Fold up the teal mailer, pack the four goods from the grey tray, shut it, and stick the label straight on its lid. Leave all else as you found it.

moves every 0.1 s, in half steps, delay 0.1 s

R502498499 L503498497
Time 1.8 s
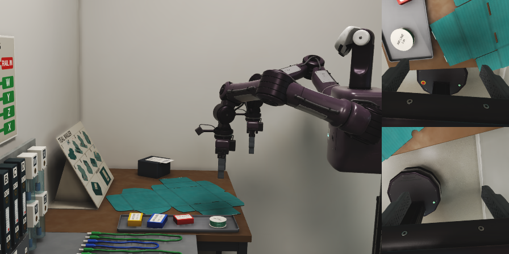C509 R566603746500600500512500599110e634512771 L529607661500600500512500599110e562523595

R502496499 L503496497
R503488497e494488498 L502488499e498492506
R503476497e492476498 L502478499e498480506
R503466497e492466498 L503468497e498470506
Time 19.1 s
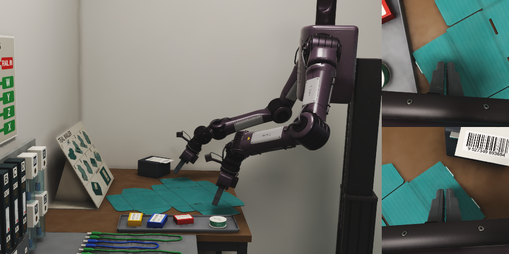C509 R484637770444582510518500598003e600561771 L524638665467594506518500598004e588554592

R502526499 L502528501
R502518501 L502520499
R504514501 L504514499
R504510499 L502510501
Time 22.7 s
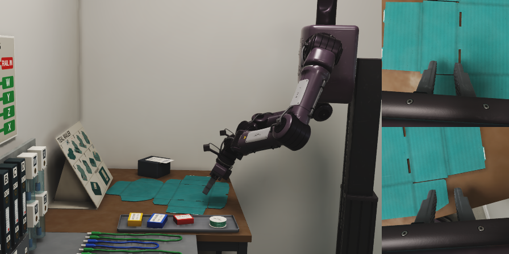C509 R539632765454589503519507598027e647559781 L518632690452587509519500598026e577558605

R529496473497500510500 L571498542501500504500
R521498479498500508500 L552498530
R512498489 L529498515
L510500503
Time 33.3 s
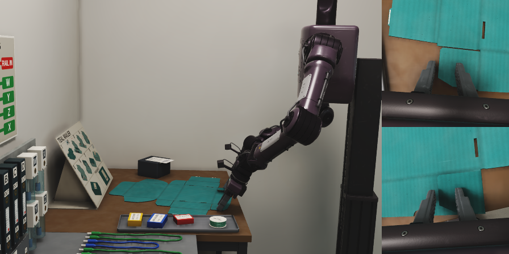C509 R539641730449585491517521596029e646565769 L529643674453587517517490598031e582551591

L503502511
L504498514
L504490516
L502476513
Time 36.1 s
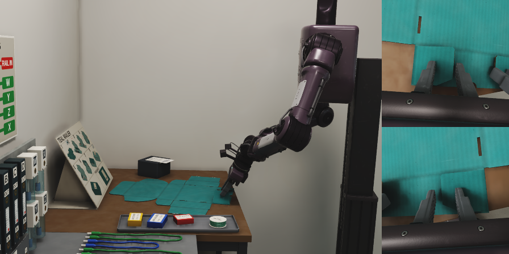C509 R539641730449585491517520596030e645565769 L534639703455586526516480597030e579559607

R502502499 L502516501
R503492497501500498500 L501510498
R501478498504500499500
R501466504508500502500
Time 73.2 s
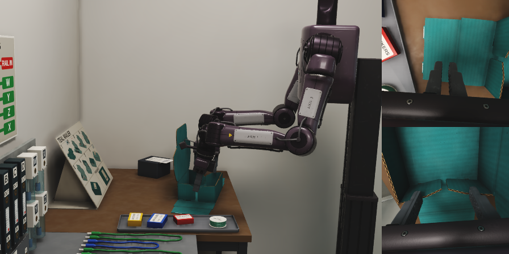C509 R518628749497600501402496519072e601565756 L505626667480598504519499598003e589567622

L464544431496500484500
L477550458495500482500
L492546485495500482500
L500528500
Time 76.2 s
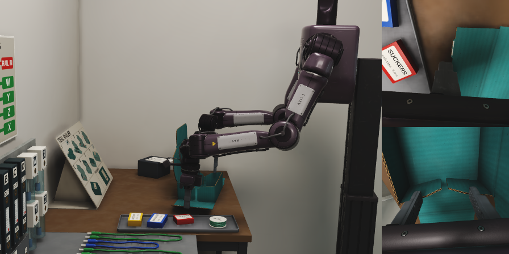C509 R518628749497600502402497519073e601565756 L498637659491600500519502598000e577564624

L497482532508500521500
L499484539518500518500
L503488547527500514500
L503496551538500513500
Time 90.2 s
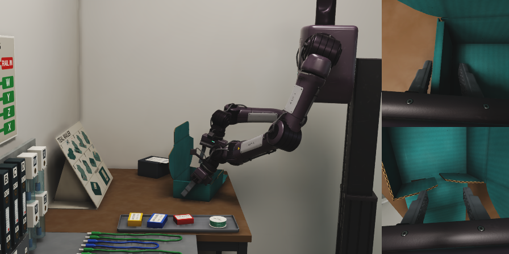C509 R521622757467594510411466531041e622565775 L496641704440580507528513595041e581566634

R513492533487542523500 L504512501530502497500
R511498539478550516494 L502516494512502502466
R510500543475554513500 L502518494
R510500545476554511495 L504524495
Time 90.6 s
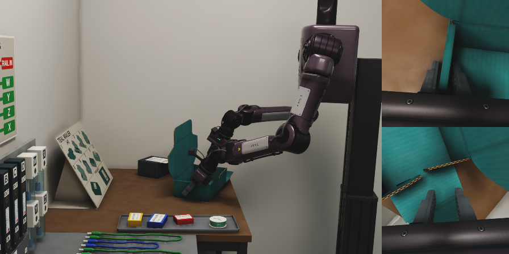C509 R524620764458590511431460560030e631563779 L496640705442580517528500596015e584567632

R510502545476554510500
R510502543476554510494
R510502543476554511500
R508504544476554511494
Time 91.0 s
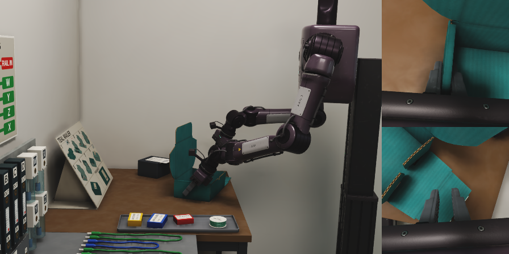C509 R526621775455589512466471589019e638565772 L496640706442579518530500595010e584567631

R509510547478552504500
R510516549479548494495
R510526555479544479500
R511538560477542466494
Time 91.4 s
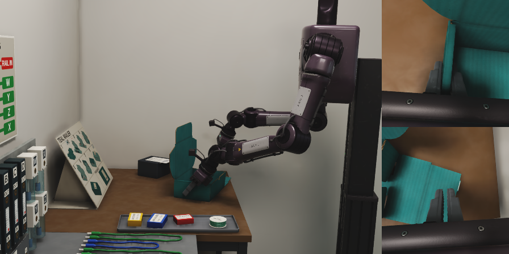C509 R529625788464593512508490599005e634569759 L496640706442579518530500595010e584567631

R510546551476536461500
R507552538480530463500
R506552523486518469500
R503548509492506477500
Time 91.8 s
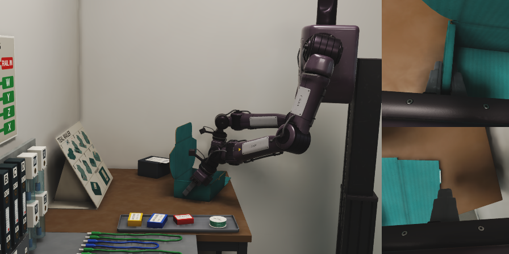C509 R530636797493600502529501596000e614568759 L496640706442579518530500595010e585567631

R501528502498500487500
R500508500
hold
hold
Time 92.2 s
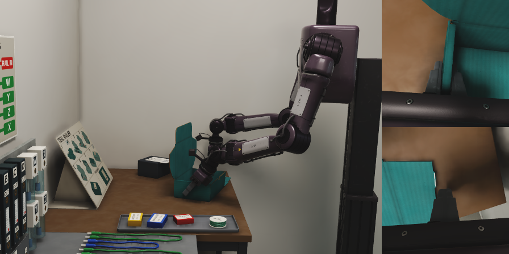C509 R531640798498600500529500596000e611567762 L496640706442579518530500595010e584567631

hold
R501500498
R503502497500502500500
R508510494501504498500
R511516493499506498500
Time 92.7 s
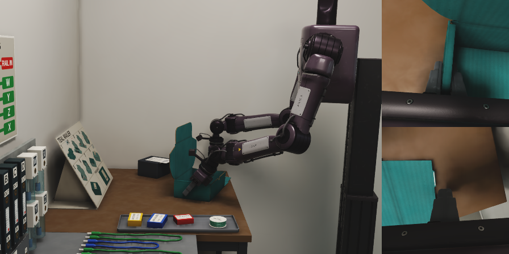C509 R531641798499600500530500595000e611567762 L496640706442579518530500595010e584567631

R510514495499506498500
R506512495
R502512494
R498510491
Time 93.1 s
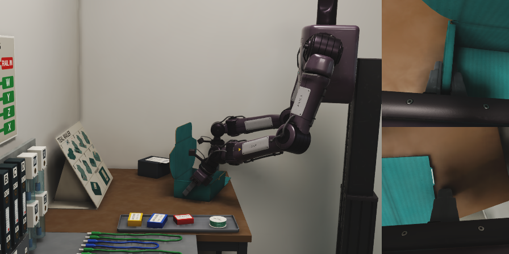C509 R533644797500600500533500595000e612567761 L496640706442579518530500595010e584567631

R495506482
R492500479
R494496484
R495490488
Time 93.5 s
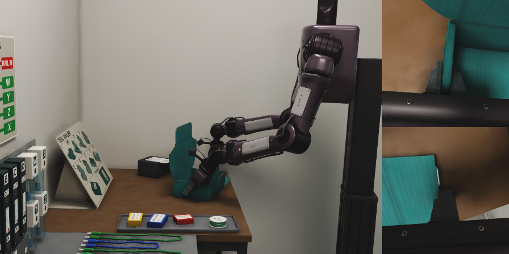C509 R533645795500600501533499594000e612568761 L496640706442579518530500595010e584567631

R495484488 L502524492
R496480486499500502500
R494478486500500506500
R494476486501500511500
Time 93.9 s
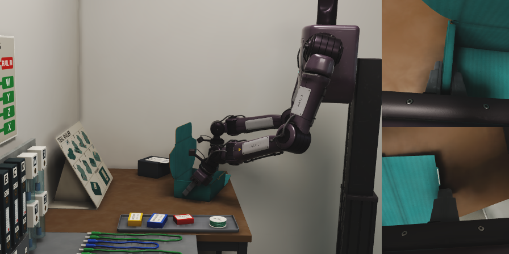C509 R532641794498600501533499594000e614568760 L496640705442579518530500596010e584567631

R493476483502500513500
R489478482505498518500
R484480478506498521500
R483484474500500521500 L502524492
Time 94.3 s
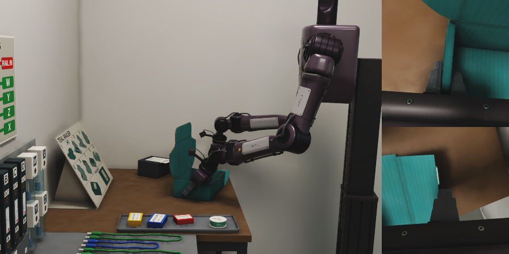C509 R530635792486599506533499594000e620569757 L496640705442579518529500596010e584567631

R481488467491500524500
R477492460481500528500
R475502451470502529500
R479510452470502524500
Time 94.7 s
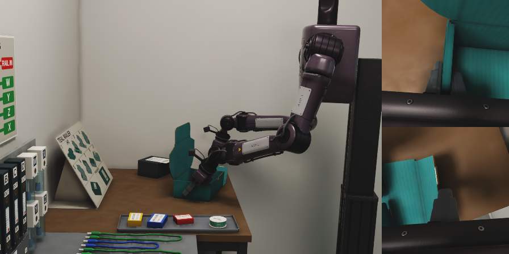C509 R527632787470595497533513594000e622570751 L496640705442579517529500596010e584567632

R490504478483500514500
hold
R500500500
hold
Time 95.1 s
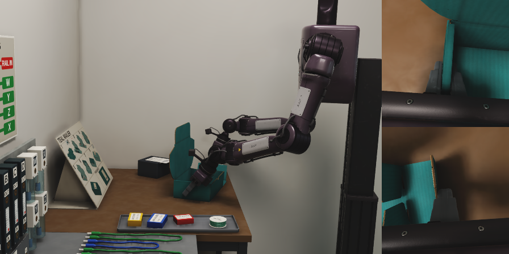C509 R525633783461591487531526591000e618570742 L496640705442579517528500596009e584567631

hold
hold
R485518493486500511500
R470536489473498521500
R471540487475500522500
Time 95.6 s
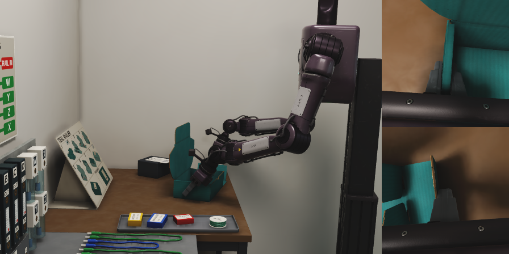C509 R523635783456588481530534589000e612569742 L496640704442579517528500596009e584567632

R479544481485504516510
R482530476493506515509 L505524504502504501500
R482512470498508514525
R482498470502508513500
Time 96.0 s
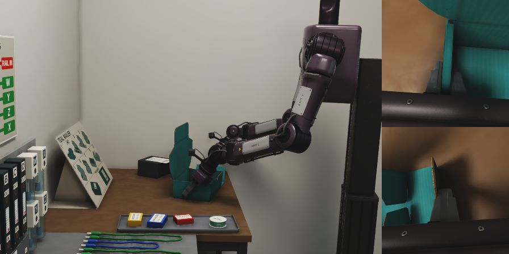C509 R522636784443579475527546585008e611569741 L496640704441579516527501596009e584567632

R484486470504508516500e533504474
R491484489e538506505 L506524502
Re536506527
Re531506536
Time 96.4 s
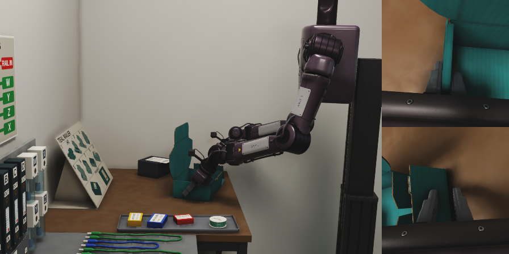C509 R519634779437575479527547584024e618570741 L496640704442579516527500596009e584567632

R498500499499500502516e531504536
R496490493502502507500e535502521
R493478481503506511504e534502491
R490474470503506509500
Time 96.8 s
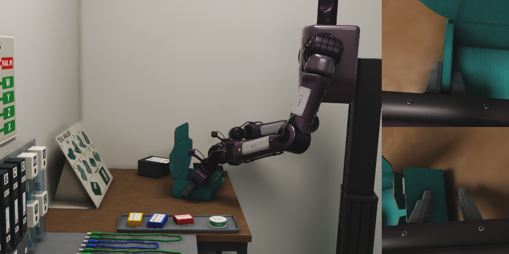C509 R519632779434572481527547584042e625571745 L496640704441579516527500596009e584567632

R489476461
R486480456
R485486454
R484490456
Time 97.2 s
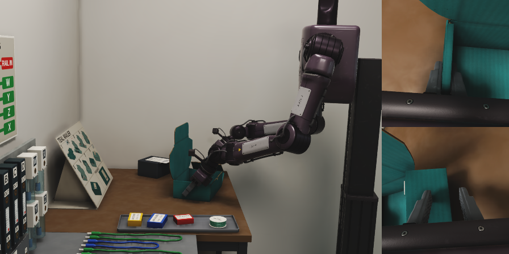C509 R517627772431571483527547584042e627570740 L496640704441579516527500596009e584567632

R484496457502500499500
R486502462509500497500
R489502467518500495500
R490500472525500493500
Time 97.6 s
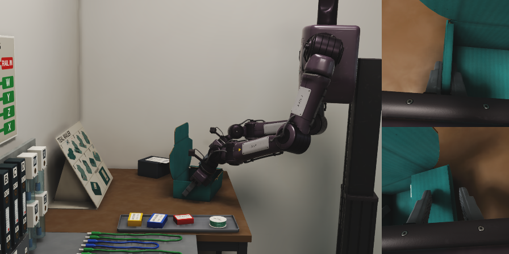C509 R513626761432572486527542587042e630570734 L496640704442579516527500596009e584567632

R491500474528500490500
R491502481531500488500
R494506486533500489500
R498506493523500492500
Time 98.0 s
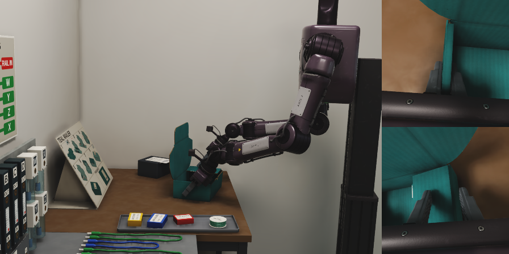C509 R512625756437578501529523593042e633570737 L496640704442579516527500596009e584567632

hold
hold
R494508500514498496500
R487514500525494493497
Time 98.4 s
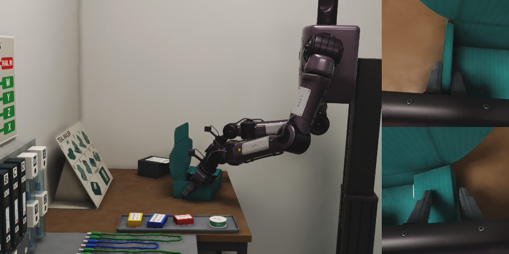C509 R511626755440579509530512595042e633570741 L496640704442579516527500596009e584567632

R490520505530496492500
R496522507530500490500
R501522511530500490500
R502524513530500492500
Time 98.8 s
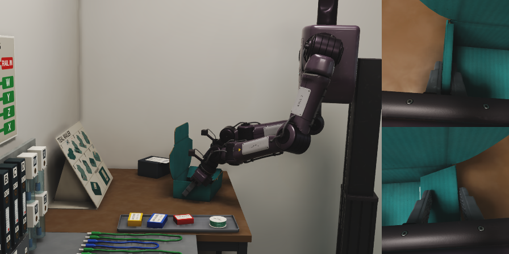C509 R510630755445579526527487596040e626571749 L496640704442579516527500596009e584567632

R504526516530502492497
R503524518525502493500
R504524516516500496497
R506526516
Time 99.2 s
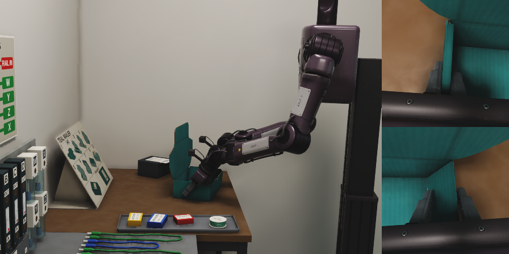C509 R510634757448575541526468591037e620570751 L496640704442579516527500596009e584567632

R505526518501502498497
R506524516
R505518512501502498497
hold
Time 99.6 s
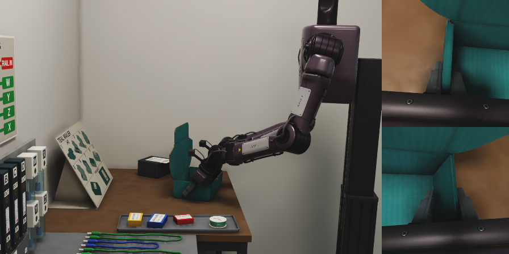C509 R511638759448574542525466591032e619570750 L496640704442579517527500596009e584567632

R503510509501502498497
R503510509501500498497
R502508507501500498497
R502510507501502498497
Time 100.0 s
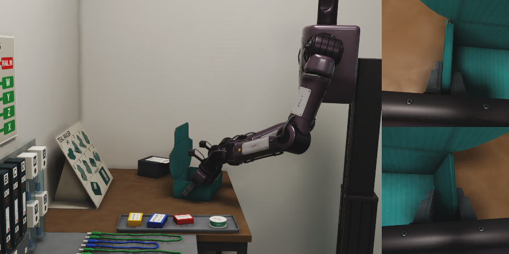C509 R511638759448575542525466591030e620570751 L496640704442579517527500596009e584567632

R503514509501502498497
R503518509501502498497
R503522509501502498497
R503524509
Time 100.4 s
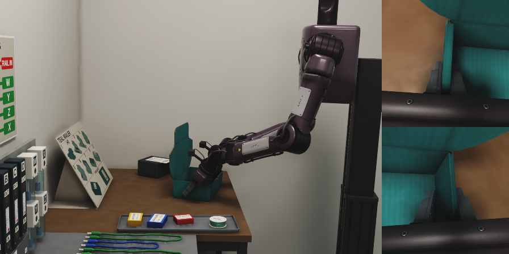C509 R511639760448574542525466591030e619570750 L496640704442579517527500596009e584567632

R504528507
R502532507
R502534507
R500534506
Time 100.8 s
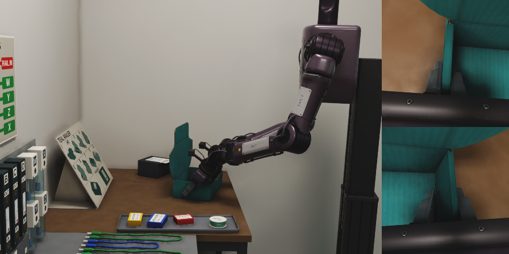C509 R511640760450575543526466590030e618570750 L496640704442579517527500596009e584567632

R500534506
R500534506
hold
R500532506499498504506
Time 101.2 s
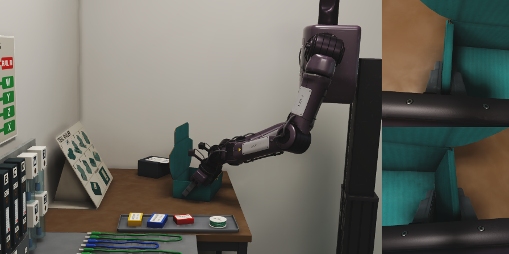C509 R511640760451576543526465590031e617570750 L496640704442579517527500596009e584567632

hold
hold
hold
hold
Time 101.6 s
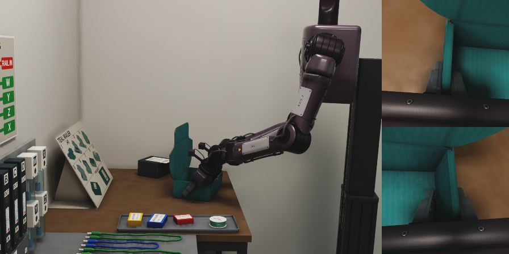C509 R511641760451576543526466590032e618570750 L496640704442579517527500596009e584567632

R500532506501498502506
hold
hold
R499504504 L502524499499500502500
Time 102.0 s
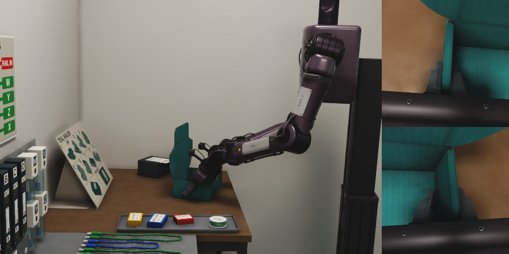C509 R511641760452576543526465590032e617570749 L496640704442579517527500596009e584567632

R499484498501498504510 L502524494
R497480482500496506506 L502524480
R498488466 L501524461
R500496450 L502524438499498502500e510496461
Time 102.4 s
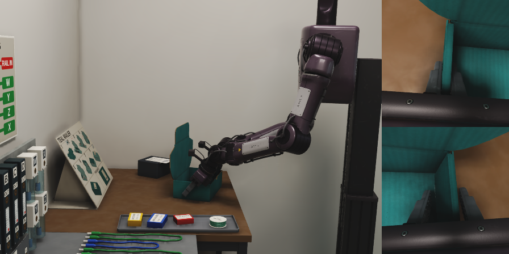C509 R511638758450576543525466590042e619570749 L496640704442580517527499596009e585568630

R501498440 L505524426
R500498444 L506524431
R502498459 L506524445
R501500477500500500503 L504524466
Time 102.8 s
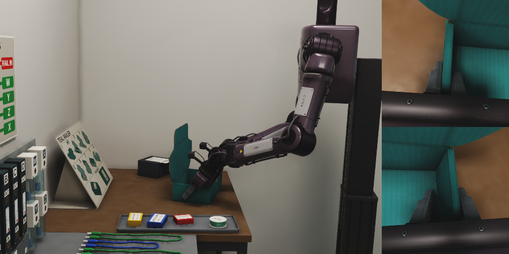C509 R511638747449575543525466590037e617570744 L496640692442580517526499597009e588567621

hold
hold
L504524487
hold
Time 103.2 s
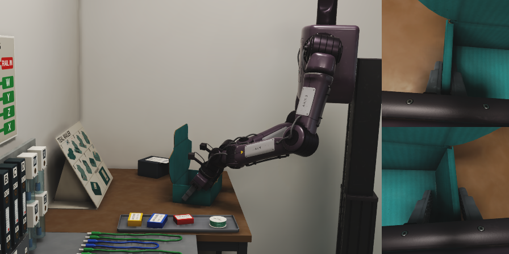C509 R511638745449575543525466590040e616570743 L496640690442580517526499597009e588567621

hold
hold
hold
R499500496
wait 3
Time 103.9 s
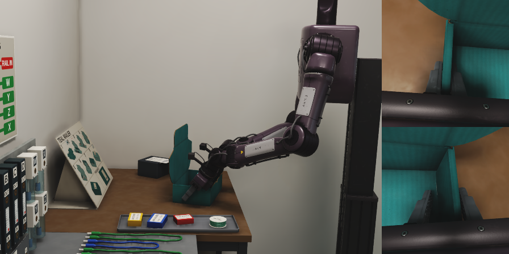C509 R511638745449575542525466591040e616570743 L496640690442580517526499597009e588567621

hold
R501498498500500500497 L504524487497502503513
hold
R501500498
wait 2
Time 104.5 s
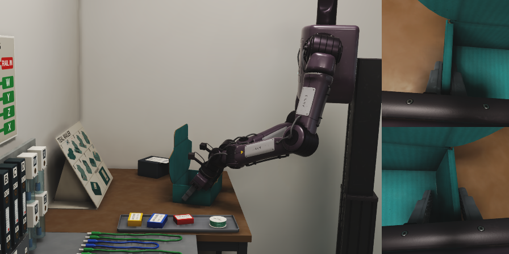C509 R511638745449575542525466591040e616570743 L496640690442580517526499597009e588567620

L505522491
hold
hold
R501486498498500499500 L505504491501500504513
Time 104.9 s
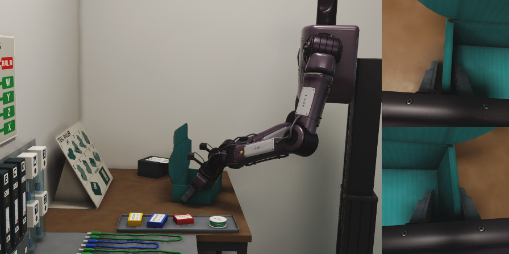C509 R511638745449575542525466591037e616570743 L496641689442580516526500597022e588567621

R501470496494502500497 L506484493501500502500
R500458492482502499500 L508452500501500498500
R503448489467500498500 L510422503498500493504
R508434488456502499500 L513408500500494487500
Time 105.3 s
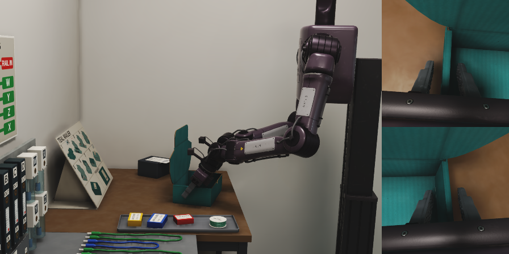C509 R511629743450581531526479594036e621570744 L497631689446583514526500597039e590567618

R516426496458506502500 L508406488501484484519
R537430517480514511500 L496420457506464481500
R560442537504524520500 L487440425510446482521
R577454544515528525500 L485458410509440484500
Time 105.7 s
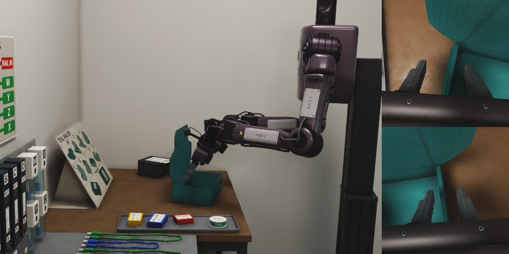C509 R517615745447583521534498594034e630571743 L497615682454588507505495600065e593568621

R582462546517528526500 L485474404507438483500
R586470549517526528500 L479490402506436487500
R585474551517526528500 L472504406503436490500
R583476552515524527500 L464518410500438492500
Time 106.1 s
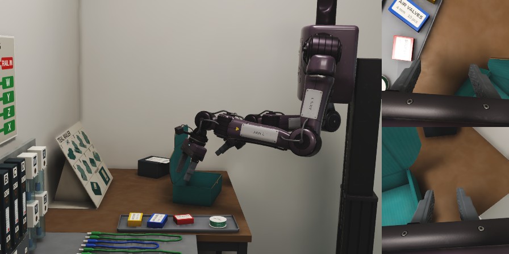C509 R537606756438565544555497583034e652567750 L491611658466593490452492587074e591568624

R576478552513520525500 L458528418500438494500
R564482544511516520500 L454538425498436493500
R547486533508510515500 L453544434495436494500
R524492518506506508500 L456546445492438498500
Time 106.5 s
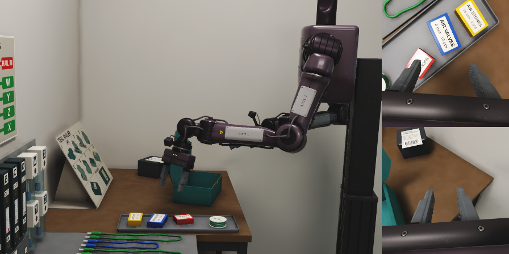C509 R550602765435552555564500577034e663561754 L482618642478595477419495559074e582566625

L461546455492442500500
L476534468492452500500
L489520480493464502500
L498508491496480501500
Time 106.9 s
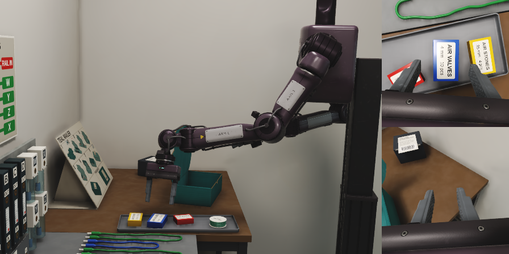C509 R551602766435550557566500575034e665560755 L474628633492593464402499519074e564558633

hold
L504498501
R502500501
hold
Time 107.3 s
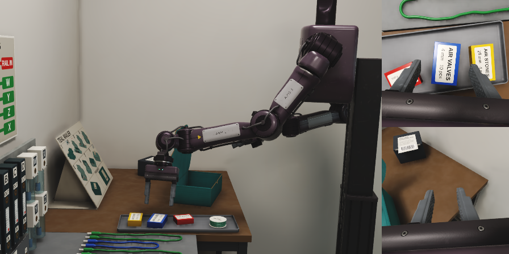C509 R552602766435550557566500575034e665560755 L475628633493593463401499516074e563557633

hold
R501500502
R503500503 L503496503
hold
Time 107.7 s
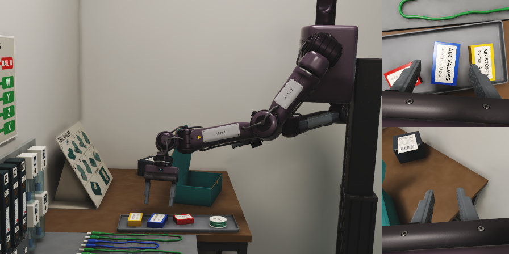C509 R551602767435550557566500575034e665560755 L474628633493593463401499516074e563557634

hold
hold
L499526489499500502497
L495550482
L496552484500502500500
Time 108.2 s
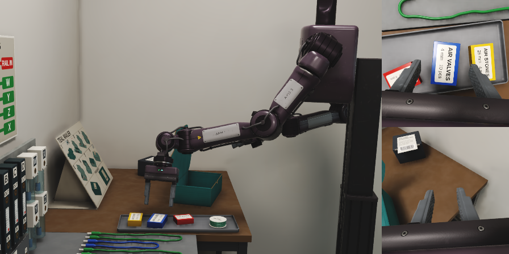C509 R552602767435550557566500575034e665560756 L474630632493593463401499516074e563557634

L497542489
L500534494
L501524496502500501497
L503512497
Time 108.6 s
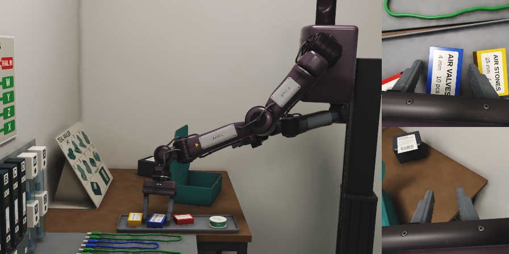C509 R551602767435550557566500575034e665560756 L473641629493593463401499517068e558553638

L502502499499500502497
L504498501
L504498501500500500497
hold
